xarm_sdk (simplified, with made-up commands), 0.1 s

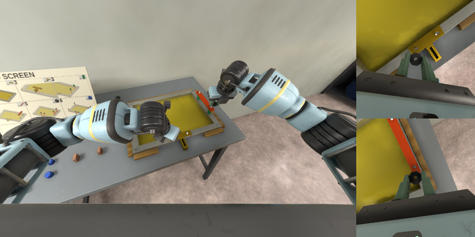R 626 -185 119, 36 4 -93, 12 -99 0, 26. L 455 36 81, 33 -17 -93, -47 -88 0, 26. Base. Head 0 48. Camera 164 0 517, 67 0 -74, 0 -100 0
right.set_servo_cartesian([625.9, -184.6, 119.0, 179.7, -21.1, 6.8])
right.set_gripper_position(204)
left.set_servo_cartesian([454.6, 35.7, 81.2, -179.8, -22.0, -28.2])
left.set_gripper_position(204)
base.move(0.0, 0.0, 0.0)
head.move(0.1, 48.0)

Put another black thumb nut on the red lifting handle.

right.set_servo_cartesian([629.9, -184.2, 117.4, 179.7, -21.0, 6.8])
right.set_gripper_position(0)
left.set_servo_cartesian([458.2, 33.7, 79.1, -179.8, -22.0, -28.2])
left.set_gripper_position(0)
base.move(-0.1, 0.1, 0.0)
head.move(0.2, 48.1)
